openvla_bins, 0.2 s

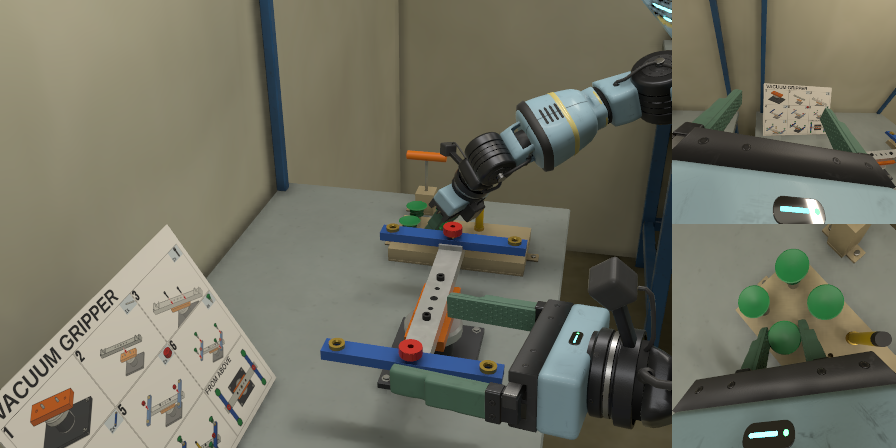R 198 3 1543, -33 56 76, 73 -36 58, 40. L 79 92 629, -88 -11 45, 46 -36 81, 110. Base. Camera 825, -5 -87 -48

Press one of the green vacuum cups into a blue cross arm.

127 109 117 128 128 128 69 128 128 128 128 128 128 255 128 128 128
